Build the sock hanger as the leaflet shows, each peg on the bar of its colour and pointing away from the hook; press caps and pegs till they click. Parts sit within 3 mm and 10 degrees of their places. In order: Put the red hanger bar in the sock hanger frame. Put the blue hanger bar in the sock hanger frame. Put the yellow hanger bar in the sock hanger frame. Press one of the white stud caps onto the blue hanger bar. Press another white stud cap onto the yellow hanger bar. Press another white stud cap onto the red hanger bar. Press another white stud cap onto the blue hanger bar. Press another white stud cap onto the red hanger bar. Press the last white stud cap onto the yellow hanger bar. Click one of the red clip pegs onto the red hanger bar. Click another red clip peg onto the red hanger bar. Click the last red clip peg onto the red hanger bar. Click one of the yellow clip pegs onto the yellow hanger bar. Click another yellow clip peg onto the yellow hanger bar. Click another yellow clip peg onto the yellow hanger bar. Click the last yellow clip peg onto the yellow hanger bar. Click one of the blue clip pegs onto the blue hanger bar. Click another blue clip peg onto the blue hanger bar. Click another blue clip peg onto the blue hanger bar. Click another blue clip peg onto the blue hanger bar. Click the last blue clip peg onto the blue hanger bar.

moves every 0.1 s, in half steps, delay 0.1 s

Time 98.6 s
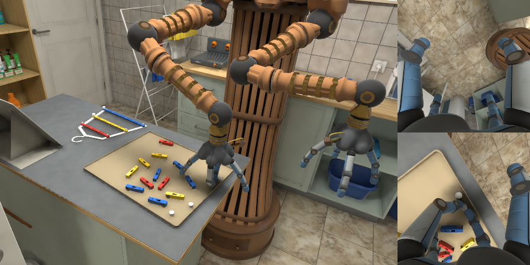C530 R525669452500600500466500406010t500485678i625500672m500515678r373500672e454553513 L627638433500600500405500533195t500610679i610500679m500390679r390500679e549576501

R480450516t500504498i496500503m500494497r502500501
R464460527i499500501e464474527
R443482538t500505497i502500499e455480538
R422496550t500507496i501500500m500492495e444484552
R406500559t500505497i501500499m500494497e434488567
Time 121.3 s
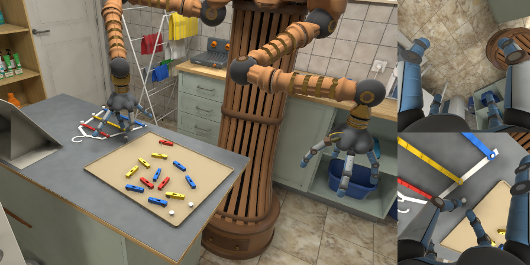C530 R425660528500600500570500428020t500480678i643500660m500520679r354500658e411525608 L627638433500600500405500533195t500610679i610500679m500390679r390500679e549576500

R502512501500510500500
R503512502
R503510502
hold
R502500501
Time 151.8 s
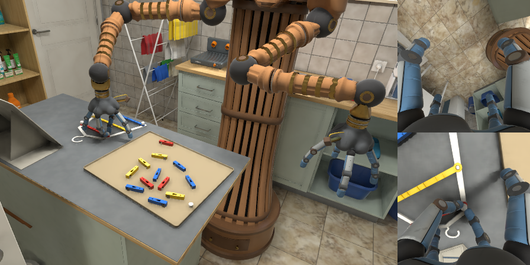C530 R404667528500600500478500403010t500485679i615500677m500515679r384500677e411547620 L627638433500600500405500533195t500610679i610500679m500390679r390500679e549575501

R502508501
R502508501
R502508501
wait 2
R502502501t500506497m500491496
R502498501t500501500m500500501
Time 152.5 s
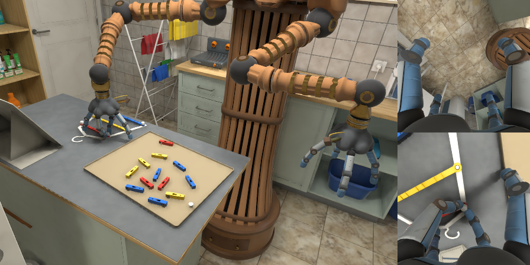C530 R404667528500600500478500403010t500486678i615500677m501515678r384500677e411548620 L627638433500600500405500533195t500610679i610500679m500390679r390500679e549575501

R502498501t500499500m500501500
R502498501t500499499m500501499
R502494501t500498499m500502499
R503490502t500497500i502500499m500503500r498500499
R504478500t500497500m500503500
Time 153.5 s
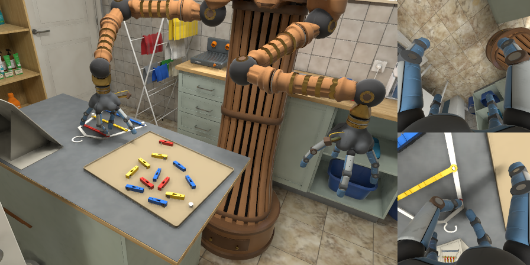C530 R407660525500600500478500403020t500480679i632500668m501520678r368500668e411543619 L627637433500600500405500533195t500610679i610500679m500390679r390500679e549576500

R574498426i509500493r495500496e494512416
R584500415500502500500i505500496r491500492e497516404
R592498409500504500500e502522395
R596498407500504500500r495500496e507520391
R597498405r496500496e512520390
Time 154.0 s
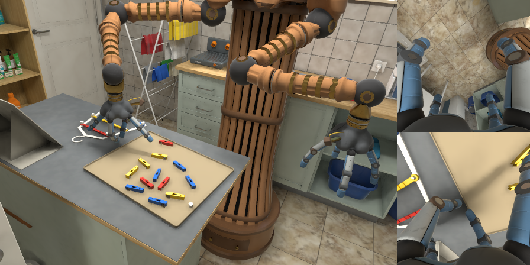C530 R427659503500600500475500403020t500480679i645500658m500520678r357500660e410546597 L627637433500600500405500533195t500610679i610500679m500390679r390500679e549576500

R595496404500502500500r498500498e520524390
R595496404500504500500e527522385
R595498404i500500499e534520385
R597498405497502501500e541524389
R597498405497504501500i501500499e548524393
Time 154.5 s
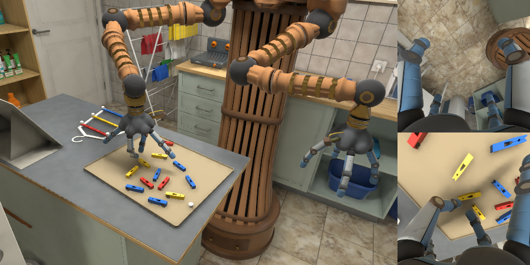C530 R453659476500600501472501404020t500480679i645500658m500520678r354500657e416551566 L627638433500600500405500533195t500610679i610500679m500390679r390500679e549576501

R594498406e556520391
R596498407498502499500e564516389
R597496405498502499500
R594496406497502501500
R592498409497504501500e583516405
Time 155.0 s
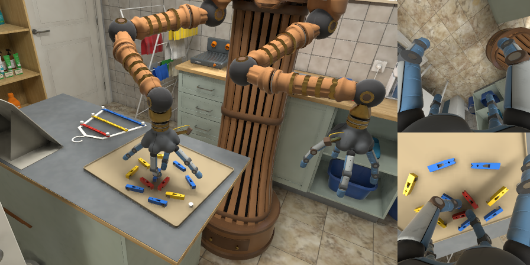C530 R479659449500600501469501405020t500480679i646500657m500520678r354500657e432556537 L627638433500600500405500533195t500610679i610500679m500390679r390500679e549576501

R587498413e587510410
R577496423497502501500e583512424
R565496437e571510443
R546498456
R530498471
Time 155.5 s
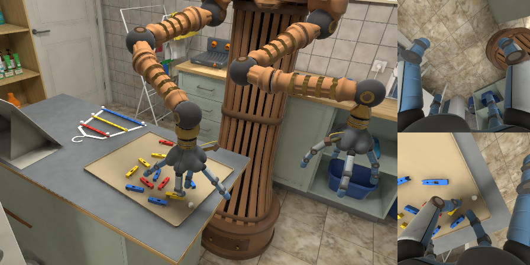C530 R500659427500600501467501406020t500480679i646500657m500520678r354500657e453559515 L627638433500600500405500533195t500610679i610500679m500390679r390500679e549576501

R516502486497502501500
R507508497
R502510501
R502508501
hold
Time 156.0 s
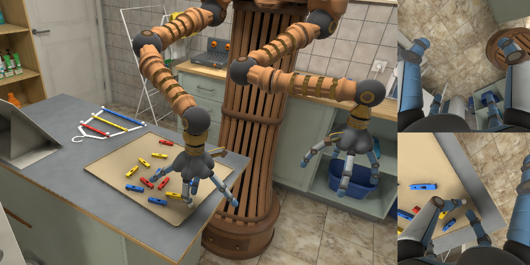C530 R505661422500600500466500406020t500480679i646500657m500520678r354500657e458561511 L627638433500600500405500533195t500610679i610500679m500390679r390500679e549576501

hold
hold
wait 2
R499498502
hold
R501498503
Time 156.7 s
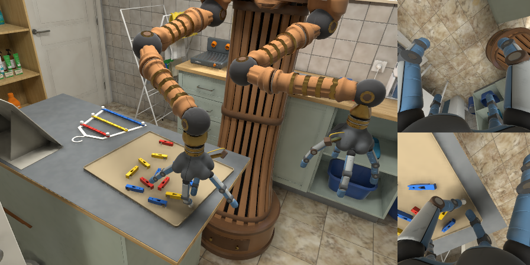C530 R505662422500600500466500406020t500480679i646500657m500520678r354500657e458561511 L627638433500600500405500533195t500610679i610500679m500390679r390500679e549576501

hold
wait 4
R501514503
R502530501
R502534501
R501526503500500500500
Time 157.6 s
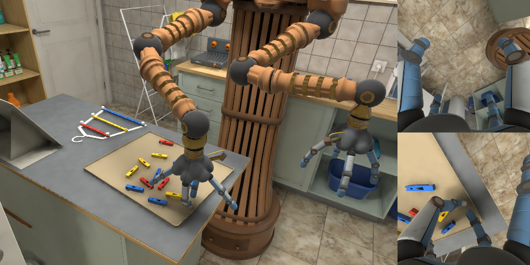C530 R505665422500600500466500406020t500480679i646500657m500520678r354500657e459563511 L627638433500600500405500533195t500610679i610500679m500390679r390500679e549576501

R501518503e513510494
R501510503
hold
Rm500501501
Rt500502501m500498501
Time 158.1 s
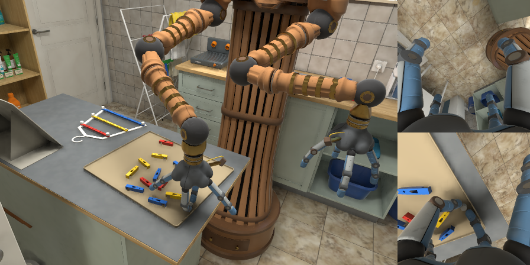C530 R504670422500600500466500406020t500480678i646500657m500520678r354500657e460565511 L627638433500600500405500533195t500610679i610500679m500390679r390500679e549576501

Rt500504501m500496501
Rt500504500m500495500
Rt500505500m500494500
Rt500502499m500497499
Rt500506496i496500503m500492495r503500503
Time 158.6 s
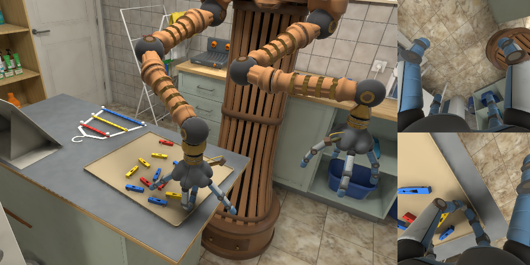C530 R504669422500600500466500406012t500484680i646500657m500516680r354500657e460565511 L627638433500600500405500533195t500610679i610500679m500390679r390500679e549576501

Rt500509494i493500506m500487492r507500506
Rt500510494i492500506m500485491r507500506
Ri492500506m500486492r508500506
Ri492500506r508500506
Ri492500505r508500506
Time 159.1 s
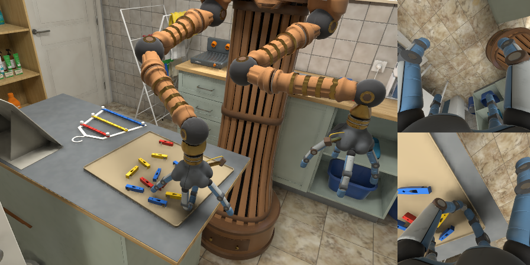C530 R504670422500600500466500406010t500485678i637500664m500515678r362500665e460565511 L627638433500600500405500533195t500610679i610500679m500390679r390500679e549576501

Ri492500505r508500505
Ri492500505r508500505
R502498504i492500505r508500505
R502480504i492500504r508500505
R499460506t500508496i492500504m500489494r507500504
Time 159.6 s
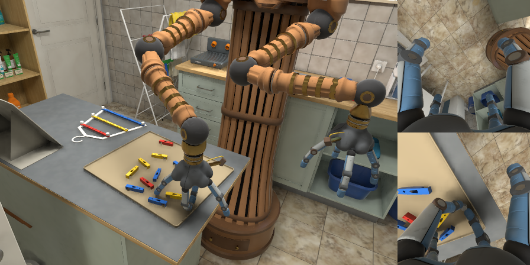C530 R504669422500600500466500406010t500485678i625500672m500515678r374500673e460565511 L627638433500600500405500533195t500610679i610500679m500390679r390500679e549576501

R489450517t500505498i493500504m500493497r504500502
R480454532t500504498i497500502m500495497r500500499
R468472551i501500500m500494497r499500499e455482531
R456490567t500506497i501500499m500492495r501500500e444486545
R444498585501502498500t500507496i499500500m500490494r503500501e430494563
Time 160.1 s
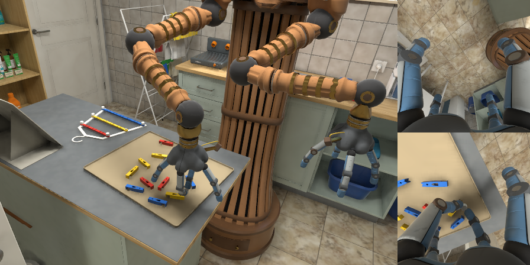C530 R499659431500600499466499406012t500485679i619500676m500516679r379500675e451559517 L627638433500600500405500533195t500610679i610500679m500390679r390500679e549576501

R433500600t500508496i498500501m500488494r504500502e423496577
R426498607t500509495i498500501m500488493r503500502e424496587
R425498613503502499500t500510495m500486493r502500501e427492594
R426500614m500486492r502500501e433488595
R426500614502502501500i499500501
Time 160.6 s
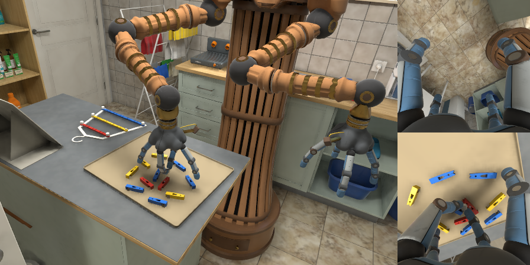C530 R479660459500600499465499406010t500485678i617500676m500515678r383500677e429556540 L627638433500600500405500533195t500610679i610500679m500390679r390500679e549576501

R426498612502502501500
R425500613e455484606
R425500613503502499500e461482612
R426498612e468480612
R426498612503502499500e475482616
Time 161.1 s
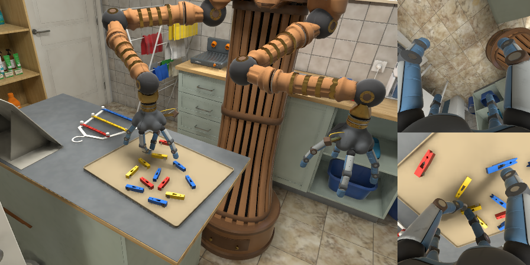C530 R459660490500600499463499407010t500485679i616500677m500515678r384500677e414551573 L627638433500600500405500533195t500610679i610500679m500390679r390500679e549576501

R426498612e483478614
R426498612502502501500e490474614
R427498613e497474614
R429498609502502501500e504474611
R433498604e510476605
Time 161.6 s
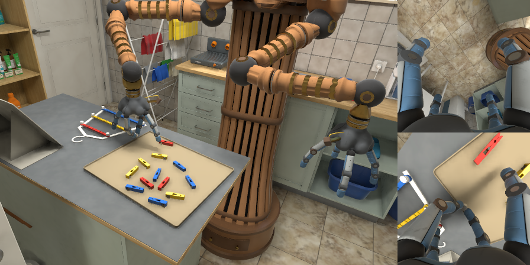C530 R438660520500600499462499407010t500485679i616500677m500515678r384500677e410544607 L627638433500600500405500533195t500610679i610500679m500390679r390500679e549576500

R441498591502502501500e513480588
R453500575e513486567
R464498553500502500500e511488542
R477500537
R489504521t500506496i499500500m500491495r501500500
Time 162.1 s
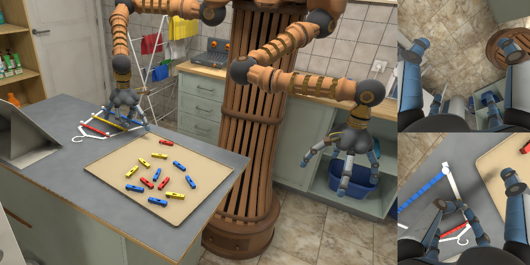C530 R424660541500600499461500408010t500485679i616500677m500515678r384500677e413538631 L627638433500600500405500533195t500610679i610500679m500390679r390500679e549576500

R497512508502500501500t500504498i501500499m500495498r499500499
R502514501i504500498r496500498
R502512501i506500497r494500497
Ri506500497m500494497r494500497
hold
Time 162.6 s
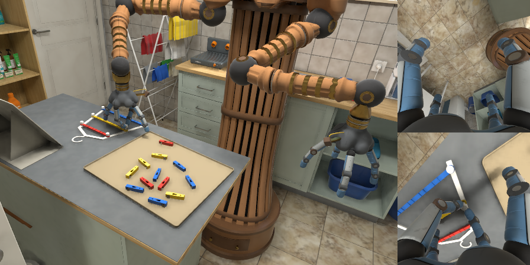C530 R423663543500600500461500408012t500485679i620500675m500516679r381500675e414540633 L627638433500600500405500533195t500610679i610500679m500390679r390500679e549576500

R503498502
hold
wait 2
R503498499
hold
hold
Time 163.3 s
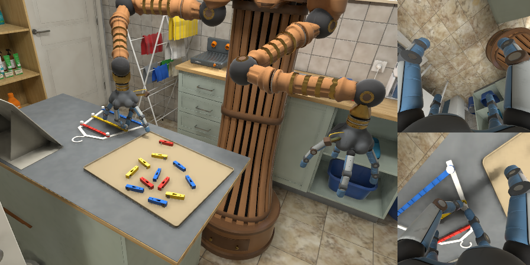C530 R423663543500600500461500408012t500485679i622500674m500516679r378500674e414540633 L627638433500600500405500533195t500610679i610500679m500390679r390500679e549576500

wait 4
R502500501t500505497m500492496
R501504503t500506497i499500501r501500501
R501508503i498500501r502500501
R501510503m501491495
R503510502
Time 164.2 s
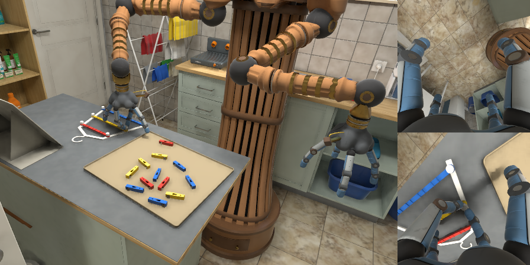C530 R422665543500600500461500408011t500485679i621500674m500516679r379500674e414541633 L627638433500600500405500533195t500610679i610500679m500390679r390500679e549576500

R504510500i499500501r501500501
R503510502
R503508502
R503508502t500507496i498500501m500490495r502500501
R502510501t500508496i498500501m500489495r503500501
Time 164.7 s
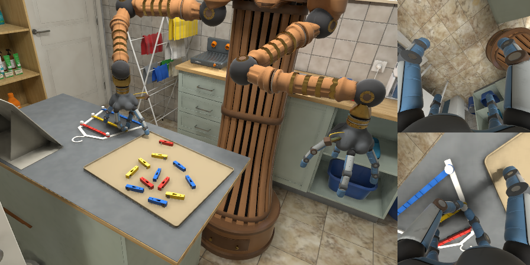C530 R422667543500600500461500408011t500485679i620500676m500515678r380500675e414543632 L627638433500600500405500533195t500610679i610500679m500390679r390500679e549576500

Rt500509495i498500501m500487493r503500501
Rt500510494i498500501m500485492
Rt500511494m500484491
Rt500512494i498500500m500483491r501500500
Rt500509495i499500500m500487493
R503502502t500503498i501500500m500496498
R503498502t500499500m500501500r499500500
R503498502t500499500i501500500m500501500
R502496501t500498500m500502500
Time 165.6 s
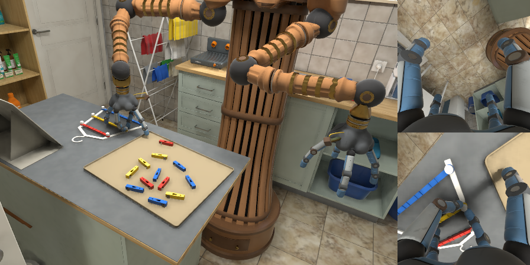C530 R422667543500600500461500408012t500484678i618500677m500516678r384500677e414544632 L627638433500600500405500533195t500610679i610500679m500390679r390500679e549576501

R502494501t500498500m500502500
R503488502
R504480500
R508470498t500499500i513500493m500501500r487500493e498478496
R520466494t500498500i520500488m500501500r481500489e496478488
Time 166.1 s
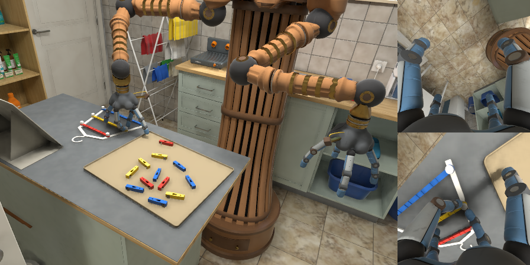C530 R422665543500600500461500408017t500482679i618500677m500518678r383500677e414542633 L627638433500600500405500533195t500610679i610500679m500390679r390500679e549576500

R536468485i520500487m500501500r477500486e493488484
R556480474500498500500i515500488m500501500r483500488e491502469
R575494467i510500492r490500492e489516450
R595500458500496500500i507500494r496500496e486524435
R606498451500496500500r495500496e487530419
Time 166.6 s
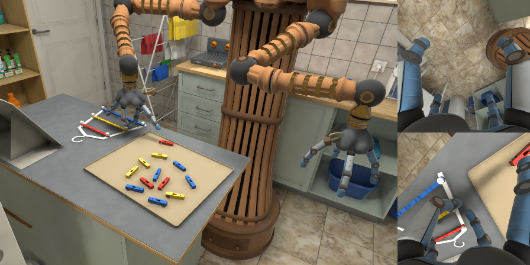C530 R434659537500600500461500408020t500480679i642500661m500519678r359500662e412540627 L627638433500600500405500533195t500610679i610500679m500390679r390500679e549576500

R612498450501496498500r497500497e490538411
R610498448500496500500i503500497r497500497e493540406
R599498455500496500500r495500496e497534411
R584498463r497500497e501532423
R562500473498498499500e505524439
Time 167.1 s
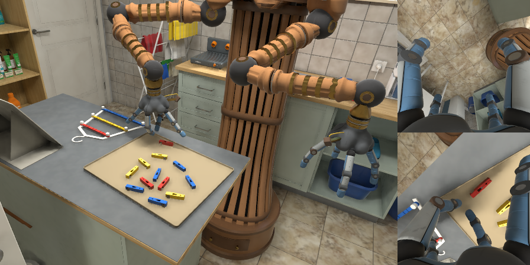C530 R462659523499600501465500406020t500480679i643500660m500520678r360500662e410549603 L627638433500600500405500533195t500610679i610500679m500390679r390500679e549576500

R544500483498498499500r495500496e503516462
R526502493r497500497
R513506499
R504506500r495500496
R502506501r495500496
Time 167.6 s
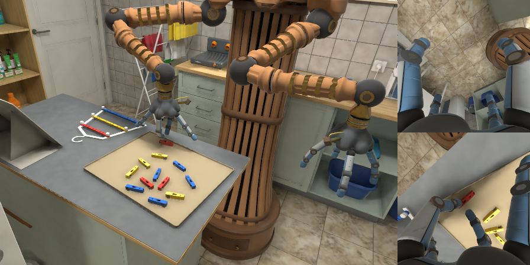C530 R473660518500600500466500406020t500480679i643500660m500520678r360500663e411553594 L627638433500600500405500533195t500610679i610500679m500390679r390500679e549576501

hold
Rr496500496
hold
hold
hold
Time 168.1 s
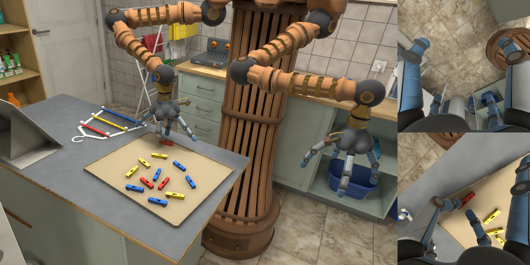C530 R473661518500600500466500406020t500480679i643500660m500520678r355500658e411554594 L627638433500600500405500533195t500610679i610500679m500390679r390500679e549576501

hold
hold
R502514501
R500528500
R500532500
R502526501
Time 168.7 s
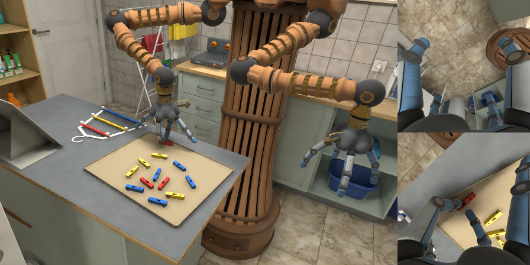C530 R472665518500600500466500406020t500480679i643500660m500520678r354500657e411556593 L627638433500600500405500533195t500610679i610500679m500390679r390500679e549576501

R503518502
R504508500
R504502500
hold
Rt500502500i503500498m500498500
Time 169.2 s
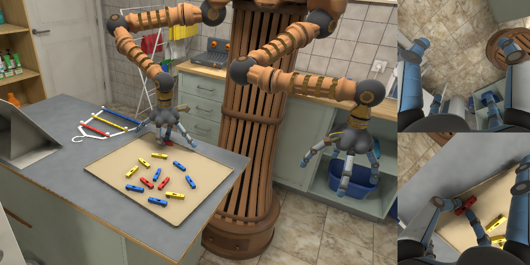C530 R472669518500600500466500406020t500480679i643500660m500520678r354500657e412560593 L627638433500600500405500533195t500610679i610500679m500390679r390500679e549576501

Rt500505500m500496500
hold
Rt500505500m500496500
Rt500505500m500496500
Rt500501499m500499499
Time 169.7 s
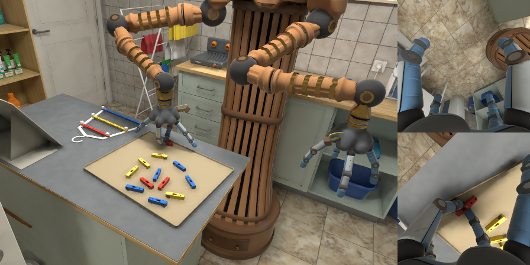C530 R472669518500600500466500406012t500485679i646500658m500516679r354500657e412560593 L627638433500600500405500533195t500610679i610500679m500390679r390500679e549576501

Rt500506496i497500503m500490494r503500503
R502500501t500511492i493500506m500482488r507500506
Rt500515491i492500506m500477486r508500506
Ri492500506m501479487r508500506
Ri492500506r508500506
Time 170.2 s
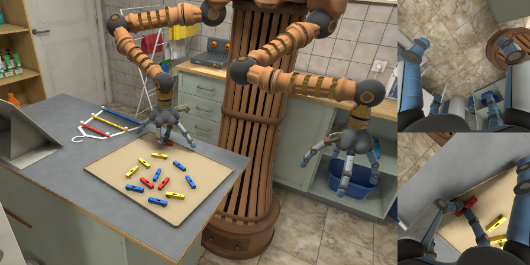C530 R472669518500600500466500406008t500487678i639500663m499514678r361500663e412560593 L627638433500600500405500533195t500610679i610500679m500390679r390500679e549576501

Ri492500505r508500505
Ri492500505r508500505
R502494501i492500505r508500505
R501478503500498500500i492500505r508500505
R497462505i492500505r508500505
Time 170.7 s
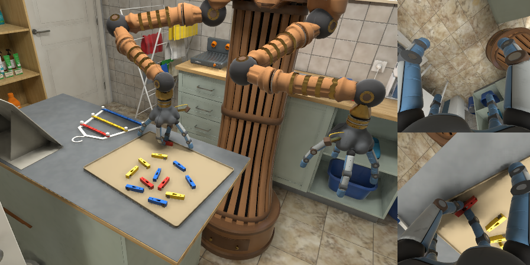C530 R472669518500600500466500406008t500487678i627500671m500514678r373500671e412559593 L627638433500600500405500533195t500610679i610500679m500390679r390500679e549576501

R484454507500494500500i491500504r509500504e493458512
R469458511500486500500i493500503r508500504e493450519
R448474519500476500500e494448532
R426490527500470500500
R404496532500462500500
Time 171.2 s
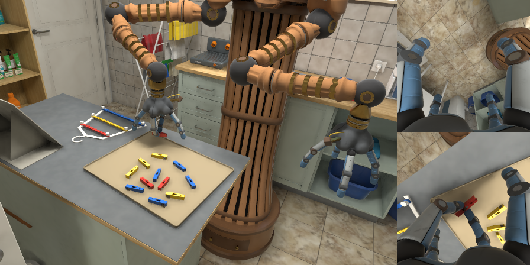C530 R463660521500600500480500402008t500487678i617500676m500514678r384500677e410548599 L627638433500600500405500533195t500610679i610500679m500390679r390500679e549576501

R390498537500456500500
R379498542502452501500e503444559
R378498544502450501500e506450551
R379498542500450500500e507458545
R380498541499450502500
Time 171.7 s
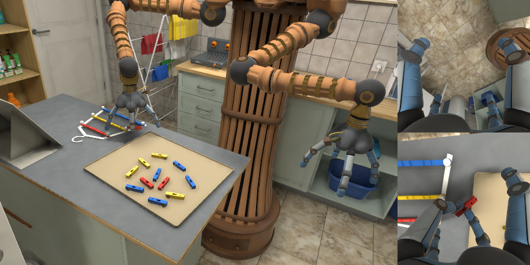C530 R431660532501600500524500403008t500487678i617500676m500514678r384500677e411534616 L627637433500600500405500533195t500610679i610500679m500390679r390500679e549576500

R380496541499450502500
R382498542499452502500
R383498540499452502500e505500522
R386498539501452503500e503502514
R398496535501458503500e501514510
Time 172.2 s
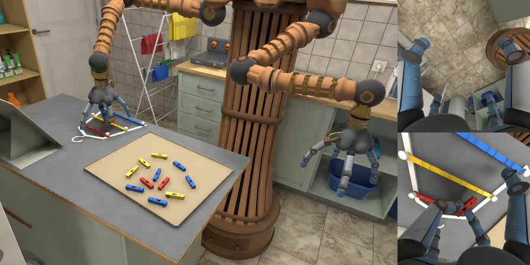C530 R397660543501600500565499424008t500487678i617500676m500514678r384500677e413529627 L627638433500600500405500533195t500610679i610500679m500390679r390500679e549576500

R414496531501464503500e500518507
R436504524501472503500e498520499
R457512516499482502500e498524496
R478516510499490502500
R492520505
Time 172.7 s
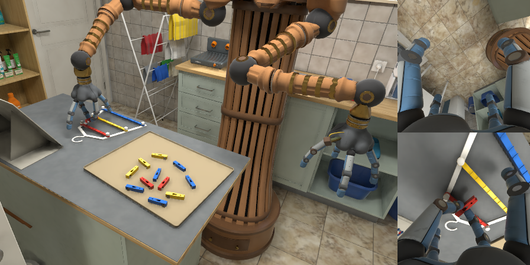C530 R378662550501600500583499444008t500487678i617500676m500514678r384500677e413533630 L627638433500600500405500533195t500610679i610500679m500390679r390500679e549576500

R500518500501498503500
R503512499
R503504502
hold
hold
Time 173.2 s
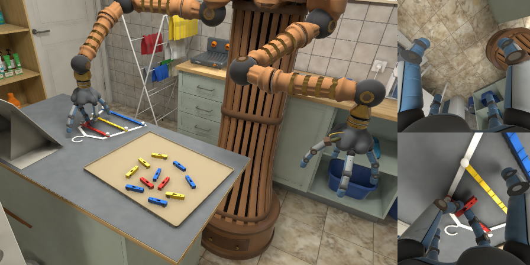C530 R377666550500600500584500446008t500487678i617500676m500514678r384500677e413537630 L627638433500600500405500533195t500610679i610500679m500390679r390500679e549576500

hold
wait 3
R502502501
R501506503500502500500
R501510503
R503510502
